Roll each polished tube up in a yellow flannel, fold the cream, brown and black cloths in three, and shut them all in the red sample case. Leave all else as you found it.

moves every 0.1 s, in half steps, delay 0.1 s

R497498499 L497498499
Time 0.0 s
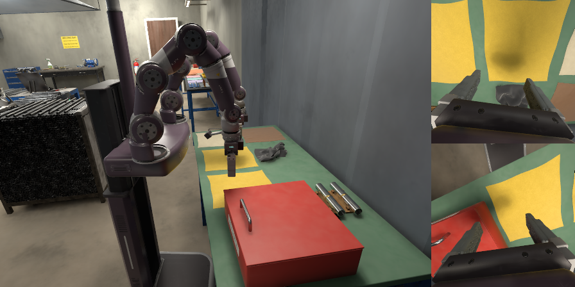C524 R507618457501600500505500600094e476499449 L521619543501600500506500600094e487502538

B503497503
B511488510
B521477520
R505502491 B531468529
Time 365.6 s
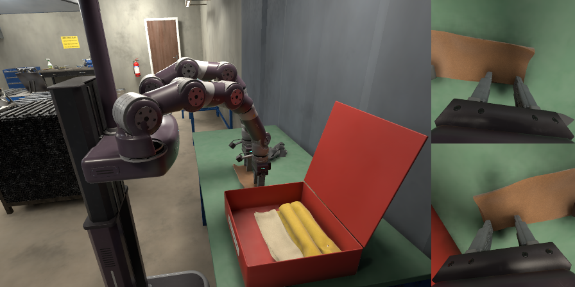C524 R539653479500600500488500599049e503543452 L532653523500600500488500599048e503533514

R497486497
hold
L499498498
hold
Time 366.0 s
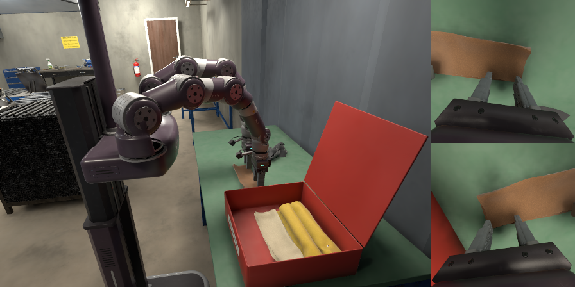C524 R538650479500600500488500599049e503539451 L531650523500600500488500599048e503530514

hold
R485490489500500500525 L481488501500500500526
R473484481 L468484506
R468490478 L462490509
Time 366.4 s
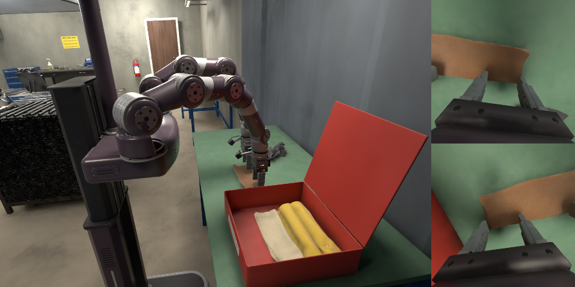C524 R537649478500600500488500599074e503538451 L529649523500600500488500599074e502529515

R468500480 L466500507
R480504487500500500500 L478502504
hold
hold
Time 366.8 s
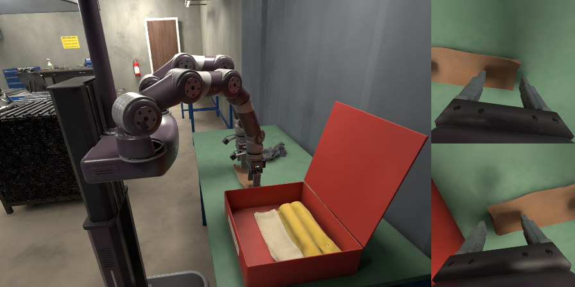C524 R532649475500600500488500599074e502534451 L524649525500600500488500599074e501527517

hold
R499512498502500499500 L497512499
R499524498 L498524501499500498500
R499524498 L498522501
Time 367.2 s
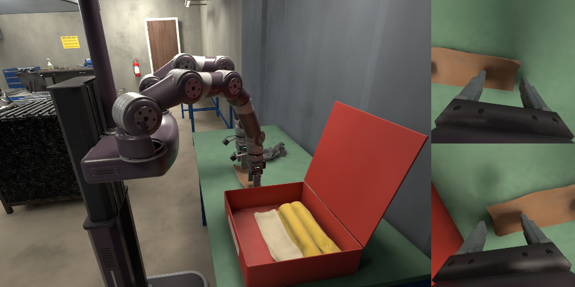C524 R532651475500600501488499599074e502535451 L524651525500600500488500599074e501528517

R499514498 L497514499
R497510497 L497510497
R497508497 L497508497
R499508498 L499508498
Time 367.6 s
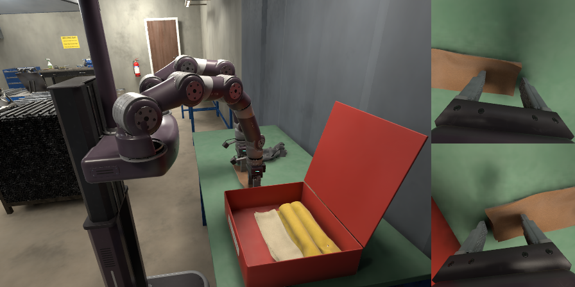C524 R532655475500600501488499599074e502538451 L524655525500600500487500599074e501531518

R499508498 L499508498
R499506498
L497504499500500500500
hold
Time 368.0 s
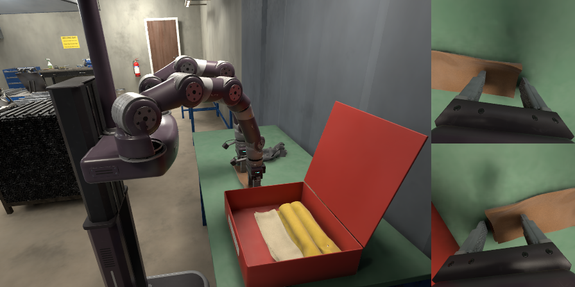C524 R532656475500600501487499599074e502540451 L524655525501600499488501599073e501533518

hold
R497504503500500500495 L499504492501500502495
R496504510 L499504486
R496504506498500501495 L499504487
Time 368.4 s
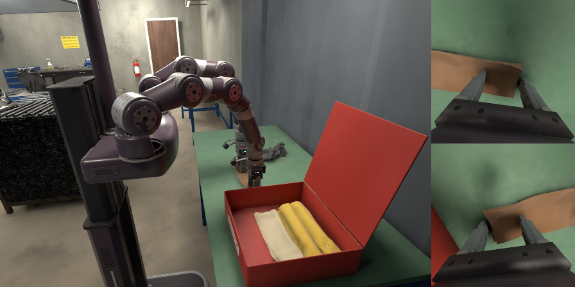C524 R532656476500600502487498599068e502540451 L524656524500600499488501599068e501533518

R496504501 L498504494502500499495
R497504497498500501497
L496504500503500501497
hold
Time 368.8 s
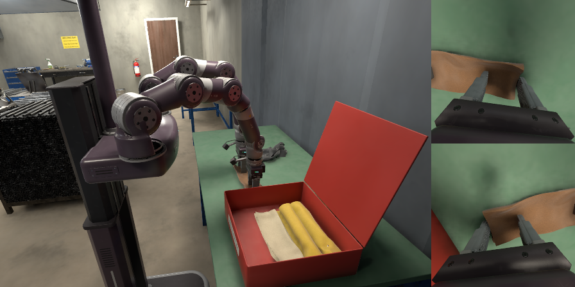C524 R532656477500600502487498599061e502540452 L524656523501600499488501599060e502533517

R497504497 L497504499501500502497
L496504500500500500490
hold
L496504500503500501509
